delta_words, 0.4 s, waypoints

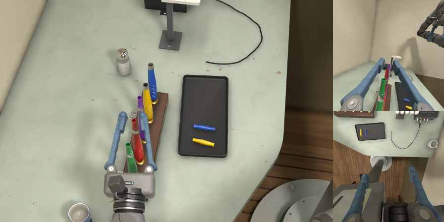R 287 715 858, 0 100 0, -2 0 100, 124. L -95 904 575, 3 -23 97, 100 0 -3, 25. Camera 1139, -2 83 55, 100 3 0

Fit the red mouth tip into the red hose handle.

R right 0 L right 2 up 67 near 55 tipaway 0 open 23
